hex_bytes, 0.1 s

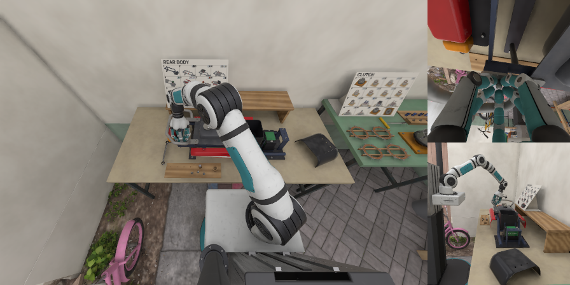R -189 707 479, 0 93 -37, 71 -27 -66, 15, tips 0 -18 146, 17 -4 146, 8 13 146, -7 11 145, -16 -4 146. Base. Head 0 57. Camera 906, 0 84 54, 100 0 0

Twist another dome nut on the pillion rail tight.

7FF7FF7F78047FA738DE0800800800800800800800800800800800800800800800800800800800800
